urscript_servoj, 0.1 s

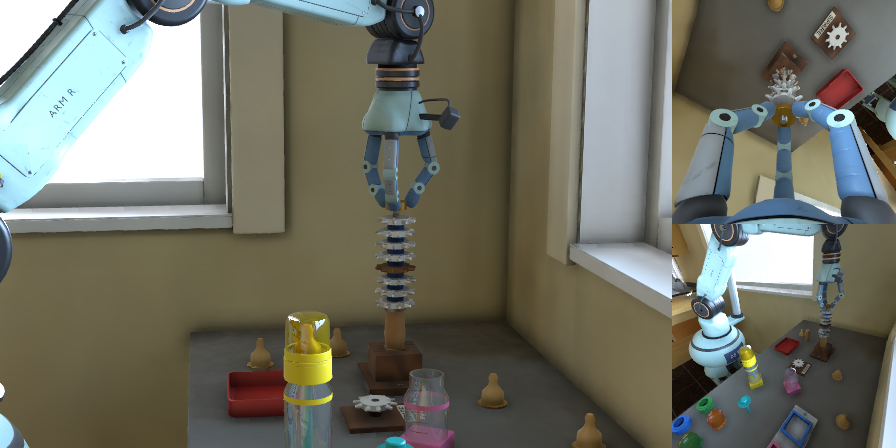R joints -18 25 66 -3 78 -163, 534 164 1044, 0 0 -100, -100 -2 0, 23, tips 0 -20 146, 17 9 146, -17 10 147. Torso joints 200. Camera 77 -1182 1261, 26 95 -18, 96 -27 0
servoj([-0.3069, 0.4439, 1.1540, -0.0561, 1.3695, -2.8482])
rq_move(213)
set_thumb([0.000, -0.020, 0.146])
set_index([0.017, 0.009, 0.146])
set_middle([-0.017, 0.010, 0.147])
set_torso([0.200])

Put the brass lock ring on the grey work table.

servoj([-0.3073, 0.4422, 1.1312, -0.0557, 1.3941, -2.8493])
rq_move(240)
set_thumb([0.000, -0.010, 0.142])
set_index([0.004, 0.002, 0.140])
set_middle([-0.002, 0.003, 0.139])
